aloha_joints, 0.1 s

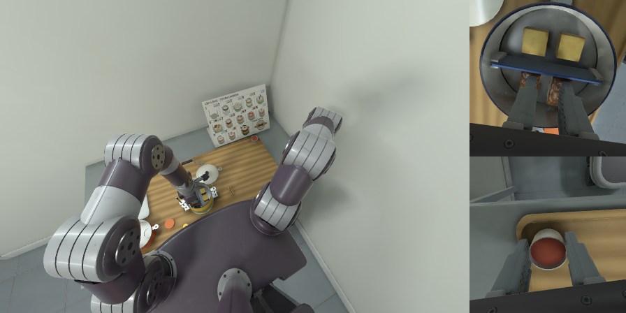R joints 61 38 55 87 -18 1 -47, 203 -446 34, -1 0 -100, -9 100 0, 43. L joints -31 25 49 99 -2 7 121, 313 34 111, 0 0 -100, -100 3 0, 28. Torso joints 822. Base. Camera 3 -34 884, 47 -24 -85, -45 -89 0
[-0.548, 0.434, 0.862, 1.729, -0.027, 0.115, 2.111, 0.30, 1.058, 0.666, 0.952, 1.510, -0.320, 0.017, -0.827, 0.45, 0.822, 0.000, 0.000, 0.000]

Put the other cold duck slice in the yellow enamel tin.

[-0.543, 0.441, 0.855, 1.719, -0.027, 0.126, 2.106, 0.70, 1.058, 0.665, 0.953, 1.510, -0.321, 0.018, -0.827, 0.42, 0.822, 0.000, 0.000, 0.000]
